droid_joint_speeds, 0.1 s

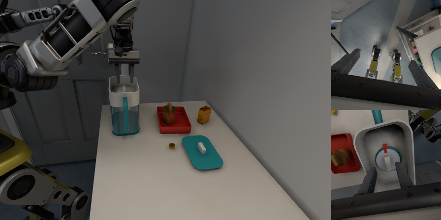R joints -16 131 21 120 -55 72 -2, 351 -283 217, 0 0 -100, -64 77 0, 42. L joints 100 28 -80 104 -78 102 -103, 396 77 222, 0 0 -100, 0 -100 0, 110. Torso joints 412. Base. Camera -216 -724 501, 79 35 -51, 44 -89 7

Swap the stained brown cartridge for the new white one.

[0.41, -0.45, -0.41, -0.29, -0.24, 0.45, -0.51, 0.61, 0.00, 0.00, 0.00, 0.00, 0.00, 0.00, 0.00, 0.00, 0.000, 0.000, 0.000, 0.00]
